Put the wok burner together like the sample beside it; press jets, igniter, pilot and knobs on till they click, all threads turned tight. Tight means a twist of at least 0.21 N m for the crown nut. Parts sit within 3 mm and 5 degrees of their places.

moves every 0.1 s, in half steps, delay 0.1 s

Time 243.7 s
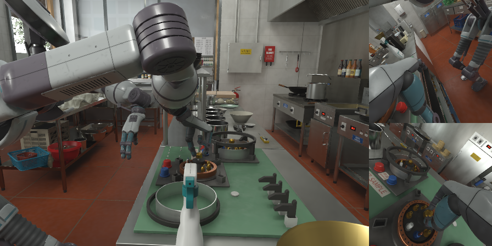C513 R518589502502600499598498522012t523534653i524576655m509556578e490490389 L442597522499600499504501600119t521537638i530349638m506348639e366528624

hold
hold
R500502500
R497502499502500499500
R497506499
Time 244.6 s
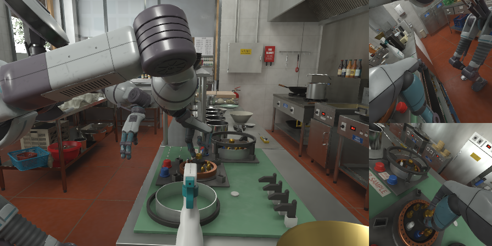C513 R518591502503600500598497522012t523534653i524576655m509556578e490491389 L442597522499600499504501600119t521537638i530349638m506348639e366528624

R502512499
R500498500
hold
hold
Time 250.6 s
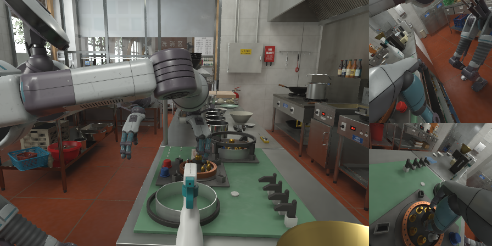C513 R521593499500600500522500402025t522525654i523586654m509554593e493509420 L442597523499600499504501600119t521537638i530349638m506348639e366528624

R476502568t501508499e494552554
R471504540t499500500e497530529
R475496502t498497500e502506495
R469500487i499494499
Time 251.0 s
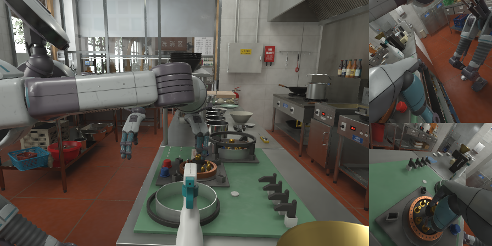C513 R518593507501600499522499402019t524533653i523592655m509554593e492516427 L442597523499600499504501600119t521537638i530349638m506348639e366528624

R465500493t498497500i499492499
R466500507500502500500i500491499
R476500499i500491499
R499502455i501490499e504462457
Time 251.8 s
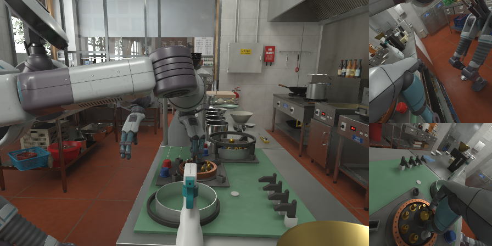C513 R514593497501600500522500402023t519525653i523581654m509554593e493507418 L441596522499600500504500600119t521537638i530349638m506348639e366528624

R534502510t504507500e502518506
R537500495t506508500e502516495
R525500503t506509500i500501500e503524501
R501498545t504510499e499554535
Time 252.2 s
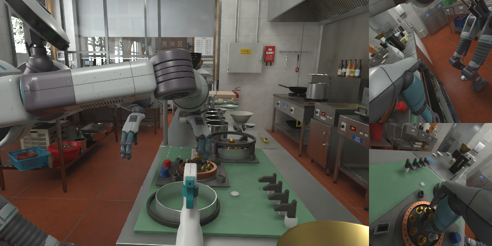C513 R521593499500600499521499402025t522525654i522586655m509554593e493509420 L442597523499600499504501600119t521537638i530349638m506348639e366528624

R476502568t501508499e494554554
R472504542t499500500e496530528
R475500502t498497500
R469502487t498496500i500493499
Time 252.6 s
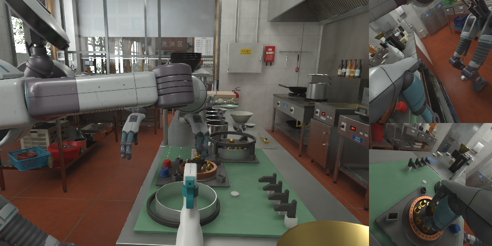C513 R518593507501600499521499402019t524533653i523592656m509554593e492517427 L442597523499600499504501600119t521537638i530349638m506348639e366528624

R465500493t498497500i499492499
R464500506i500491498
R480502508i500490498
R514502488i501490498
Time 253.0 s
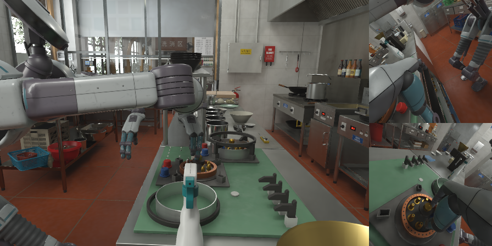C513 R512593506501600500521499402022t521530653i522590655m509554593e493517424 L441596522499600500504500600119t521537638i530349638m506348639e366528624

R538500471
R532500478i501491499
hold
Ri499502501
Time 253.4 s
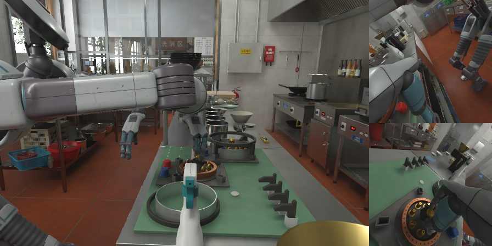C513 R517593502500600500521500402017t521530653i523581654m509554593e494517421 L442597522499600500504500600119t521537638i530349638m506348639e366528624

Ri499505501
Ri499506501
R499500498
R487498495e498480496
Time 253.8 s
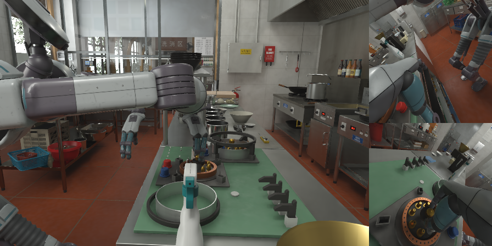C513 R516593502501600499521499402020t521530653i522585655m509554593e494517421 L441597522499600499504501600119t521537638i530349638m506348639e366528624

R471496488e497460488
R477496475e497448482
R495498461e497448473 Le498500501
R513498475501500502500e494452485
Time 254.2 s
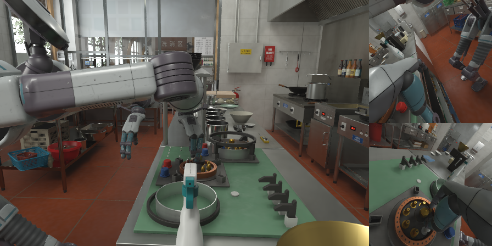C513 R512593499501600500521499402020t521530653i522586655m509554593e493510420 L441597522499600499504501600119t521537638i530349638m506348639e366528624

R522500500e493472509
R528500516
R534500514t505502500e501516508
R538502502t508504500e504520498
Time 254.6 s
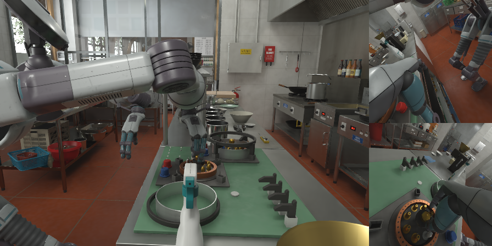C513 R516593498500600500522500402025t515525653i522586655m509554593e492504420 L441596522499600500504501600119t521537638i530349638m506348639e366528624

R537500491t509507500e507526491
R516500522t508511499e505554513
R488500566t504512499e497556549
R475500560t500506499e493532546
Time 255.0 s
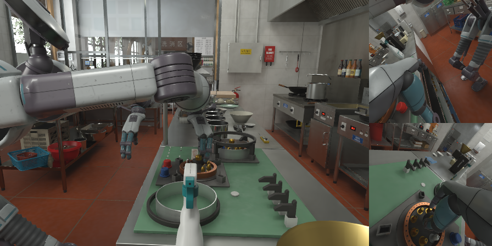C513 R521593502500600500521500402020t525530653i522586655m509554593e493511420 L442596522499600500504500600119t521537638i530349638m506348639e366528624

R474502520t497499500e499510507
R474498489t496497500i500497499
R466500486i500493499
R465498499i500492499
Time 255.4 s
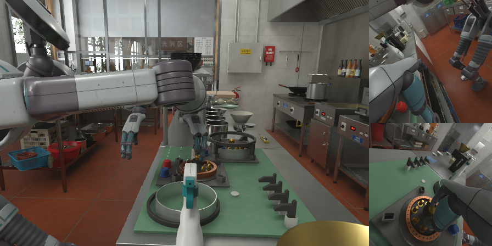C513 R516593505500600500522500402021t522531653i523591655m509554593e493515425 L442597522499600499504501600119t521537638i530349638m506348639e366528624

R469498509500500500500
R489500479i500492499e503482475
R511500433e504444446
R522498439i500498499e497430460
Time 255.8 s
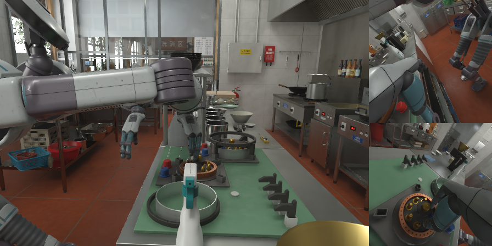C513 R512593502501600500522500402018t521530653i523584655m509554593e493513423 L441597523499600499504501600119t521537638i530349638m506348639e366528624

R523496482i500502500e492454501
R525500513e495492519
R535500516t505505500i500503501e502520510
R538500504t507506500e507532497
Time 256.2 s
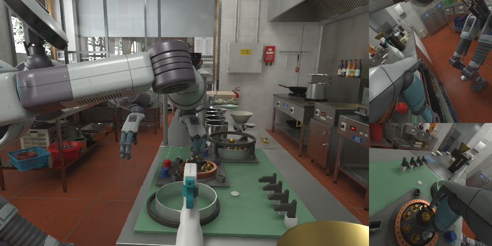C513 R516593498500600500522500402024t516525653i523585654m509554593e492504420 L441597522499600500504501600119t521537638i530349638m506348639e366528624

R537500491t508508499e506528493
R515502520t506510499e501530517
R490498565t503512499e494546554
R473500561t500506499e495542545
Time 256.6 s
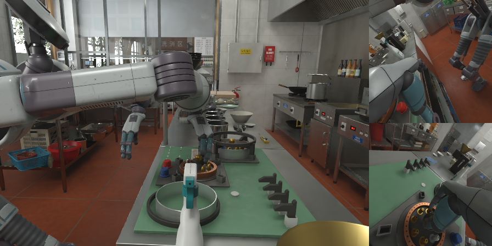C513 R521593501500600500521500402019t524531653i523586655m509554593e493510421 L442596522499600500504500600119t521537638i530349638m506348639e366528624

R474502520t498499500e499514509
R474500489t497496500i499497499e504500488
R466500486i499494499
R465498499i499493498
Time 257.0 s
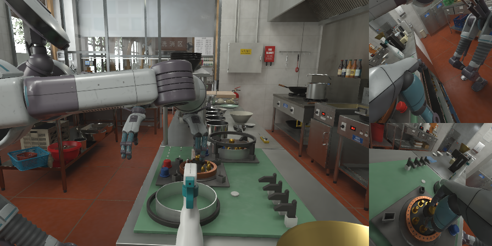C513 R516593505501600500522500402021t522531653i523591655m509554593e493515425 L442597522499600499504501600119t521537638i530349638m506348639e366528624

R469498509i499493499
R486500478i500493499e503480475
R509500433i500493499e505444448
R523498441i500498499e497432462 Le500500500
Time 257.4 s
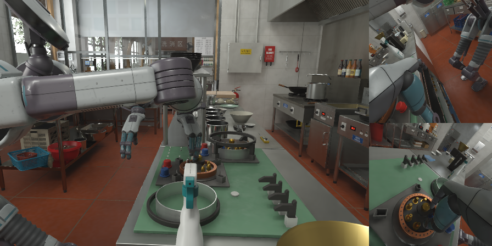C513 R512593502501600500522500402019t522530653i523584654m509554593e493514423 L441597523499600499504501600119t521537638i530349638m506348639e366528624

R524496484i500502500e493458503
R525500513e494488518
R535500516t504506500
R538500504t507506500
